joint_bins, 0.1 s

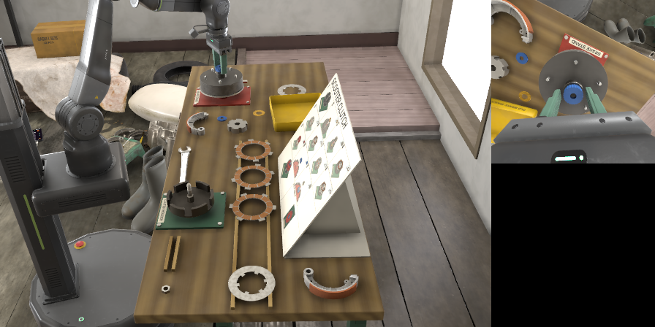R joints -25 32 73 0 75 -167, 560 166 119, 0 0 -100, -21 98 0, 48. Torso joints 362. Base. Camera 224 -1579 929, 19 80 -57, 97 -26 -4

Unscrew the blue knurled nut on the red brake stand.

128 128 128 128 128 146 111 128 128 128 128
